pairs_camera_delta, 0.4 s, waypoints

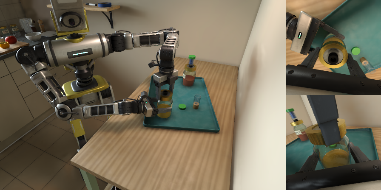R 112 47 877, 93 -6 35, 33 54 -78, 78. L 107 -5 840, 2 82 57, 82 -34 46, 71. Base. Camera 616, -2 -82 -58

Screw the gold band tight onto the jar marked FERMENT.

R: position x=-1 y=-1 z=+1 rotation rx=-0.1 ry=-2.2 rz=-1.4 grip=-10 | L: position x=-1 y=+1 z=+1 rotation rx=+0.7 ry=+0.8 rz=+0.7 grip=-11 | base forward=+0 left=+0 turn_left=+0.0
